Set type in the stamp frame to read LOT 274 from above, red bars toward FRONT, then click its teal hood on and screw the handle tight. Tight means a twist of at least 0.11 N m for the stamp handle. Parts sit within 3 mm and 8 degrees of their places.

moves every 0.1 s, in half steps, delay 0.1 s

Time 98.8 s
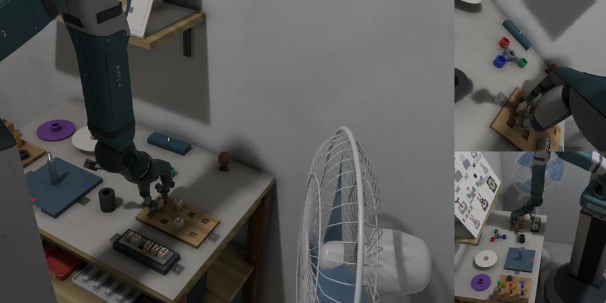C536 R469688455508600499550497586018t515524625i515570625m506544574e448549420

Rt501506500i500496500
Rt500506500i500496500
Ri500496500
Rt500505500i500496500
Rt500501500i500499500
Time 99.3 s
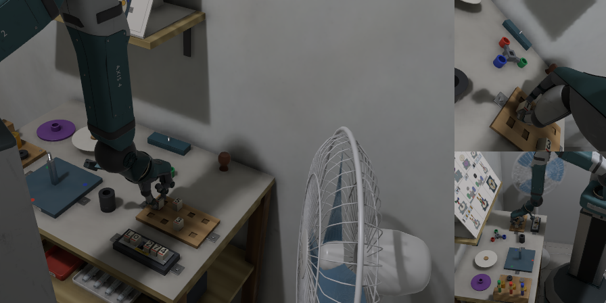C536 R469688455508600499550497586007t515532625i515564626m506544574e448549420

Rt500505498i500496499m500500499
Rt500509497i501492498m500500497
hold
R500488500i501492498m500500497
R500468500m500500497
R496450483499500498500m500500497
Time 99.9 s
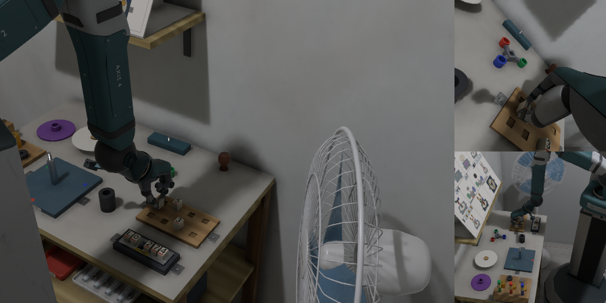C536 R469687455508600499550497586006t515533624i515563625m507544571e447546419

R492446453498500497500t501508498m500500497
R487460423497500495500
R482482400495500492500m500500497
R479502392495500492500
R480512394495502492500
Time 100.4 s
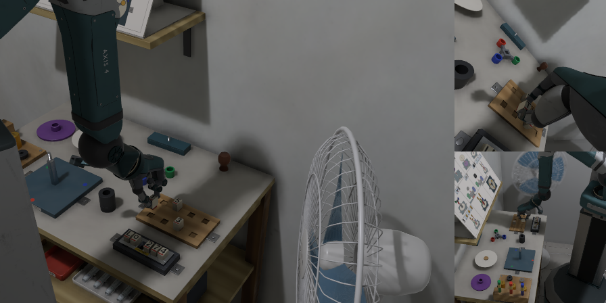C536 R466677439512599496550497587006t515533624i515563625m507544567e449538412

R486524419494502494500m500500497
R494536454
R499536484
R502522496
R502510499
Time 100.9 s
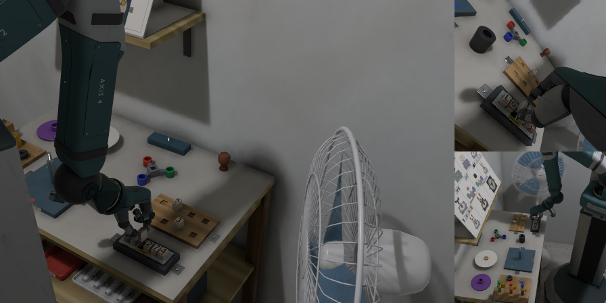C536 R464684425516599493551498586006t515533624i515563625m507544563e455545413

hold
hold
hold
R495504496505498492500
R493508493510496486500
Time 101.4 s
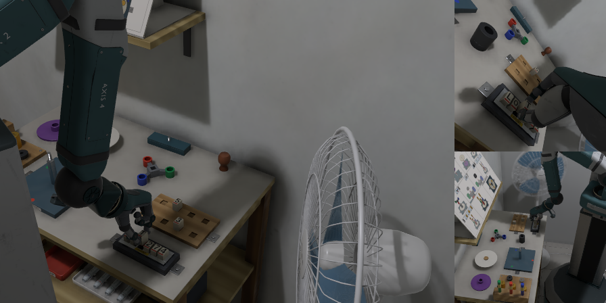C536 R464685425516599493551497586006t515533624i515563625m507544563e455547413

R494510494
R500510500
R501510502
R500510500
R500508500
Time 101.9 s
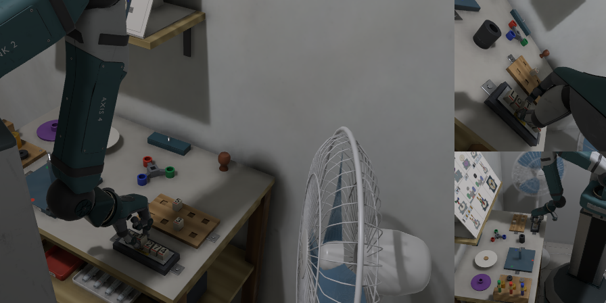C536 R463687424522598498549491587006t515533624i515563625m507544563e456552415

hold
hold
hold
R499502498503502501500
R501504497503504501500
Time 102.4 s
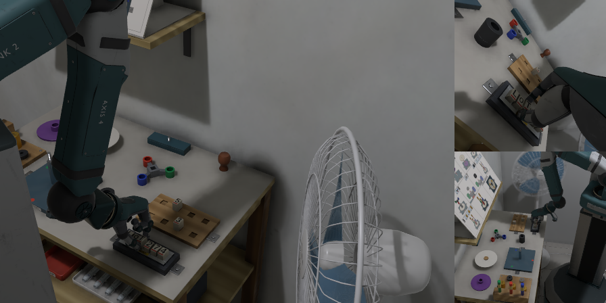C536 R464688424522598498549491587006t515533624i515563625m507544563e457553415

R502506499
R500506500
hold
hold
hold
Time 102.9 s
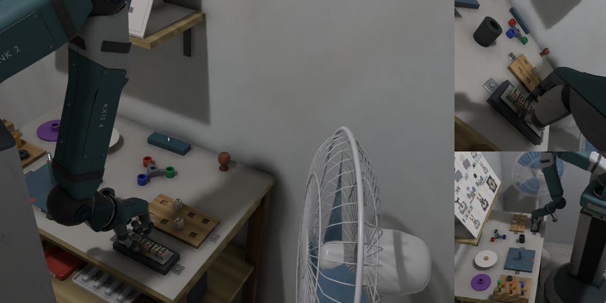C536 R464689424521598499550490586006t515533624i515564625m507544563e457554415

Rt501504499i501496499
Rt499500500i500499500
Rt500498500i500502500
Rt500495500i500504500
Rt500490500i500508500m500500502
Rt500489500m500499506
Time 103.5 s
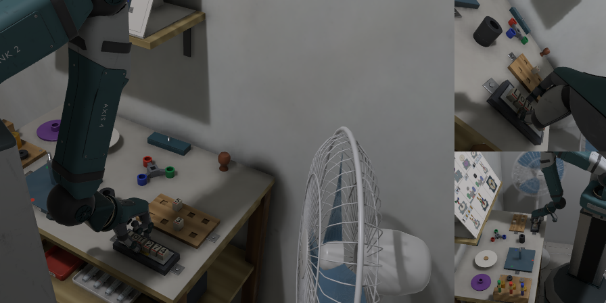C536 R464689424521598499550490586009t515531624i515567626m507544563e457554415

Rt501489500i500503500m500498507
Rt501495500i500499500m500499507
R501488502t501500500m499501505
R501468502t500502500m499501504
R503448512500498500500t500503500
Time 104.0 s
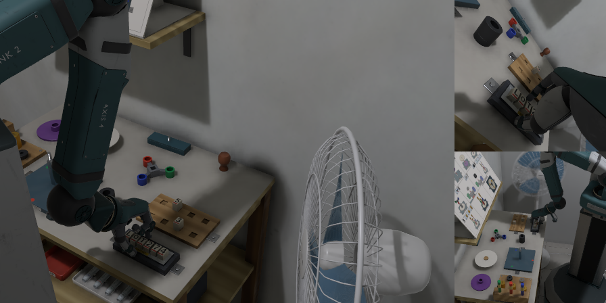C536 R464688424521598499550490586021t515521624i515571626m506543572e457552415

R511436533500496500500
R512448537
R508472523500498500500
hold
hold
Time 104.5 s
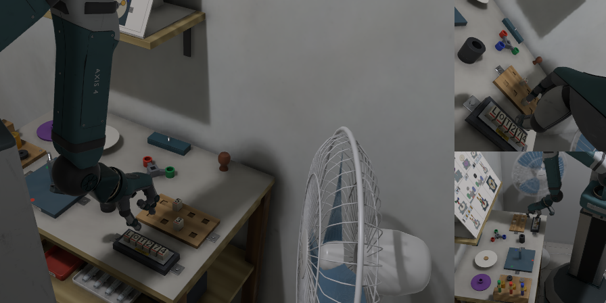C536 R466677430521598499548490587019t516523624i515571626m506543574e451540411

hold
Rt500499500i500502500m500500501
Rt499492502i501510502m500501512
Rt499479502i502522501m499515535
Rt500471500i504526500m498537547
Rt500472497i507524497m498558538
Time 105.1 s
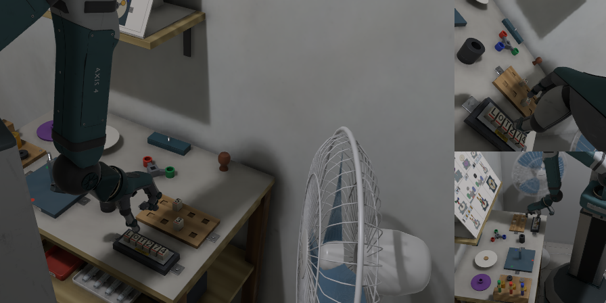C536 R466677430521598499548490587052t515505626i517591627m505555607e451540412

Ri507515497m501545518
Rm502528503
Rm502513499
hold
R500502519500496500500t500511501i500488501m501488500
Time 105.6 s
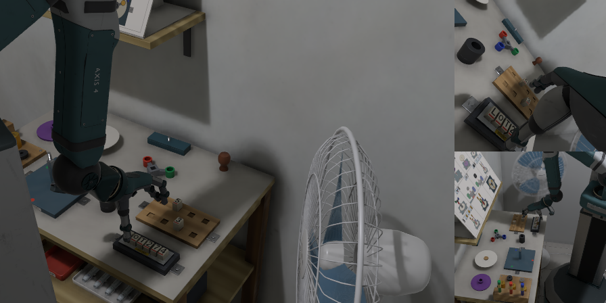C536 R466677430521598499548490587096t515488623i524606624m506605625e451540412

R500504552501490497500m500488500
R500506583501484497500t500515501i500487500m500488500
R500506602502480496500t500512500i500490500m500488500
R500506609504480495500t500513500i500489500m500488500
R498508613504482495500t500513500i500488500m500488500
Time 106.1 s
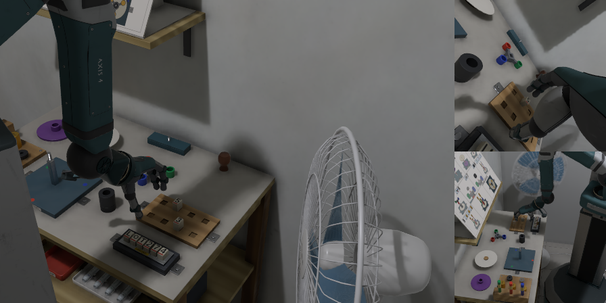C536 R466678450524597503536488593064t515507624i524586626m506585625e445542418

R498508613504482495500t501506500i500498500m500499500
R498508613504484495500t501518498i499492499m500493498
R497506611504484495500t500502500i500498500m500497500
R497506611504486495500t501516498i499489499m500489498
R499508610504486495500t500494501i501500500m500500501
